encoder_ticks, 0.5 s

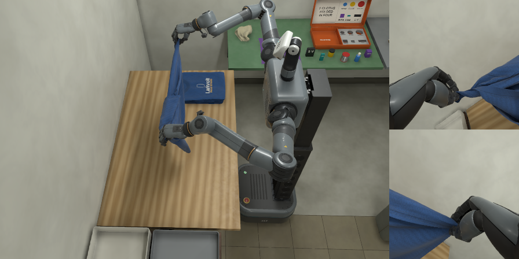R joints 54 107 -40 126 65 -48 58, 596 -322 578, 38 0 -92, 92 -1 38, 2, tips 14 38 123, 24 56 125, 6 57 126, -13 49 121. L joints 64 105 -56 129 58 -46 63, 600 302 544, 37 0 -93, -93 1 -37, 0, tips 19 -47 122, 25 -63 123, 6 -55 127, -13 -54 121. Torso joints 817. Base. Camera 380 1107 1758, 7 -58 -81, -100 -5 -5
2658,3267,1593,3487,2789,1498,2705,2,14,38,123,24,56,125,6,57,126,-13,49,121,2780,3246,1407,3512,2703,1523,2764,0,19,-47,122,25,-63,123,6,-55,127,-13,-54,121,817,0,0,2048

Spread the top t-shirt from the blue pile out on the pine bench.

2659,3266,1594,3488,2788,1495,2706,0,20,67,110,23,39,118,6,45,121,-13,49,121,2780,3248,1406,3512,2704,1525,2764,0,21,-72,110,25,-55,120,6,-41,120,-13,-54,121,817,0,0,2049
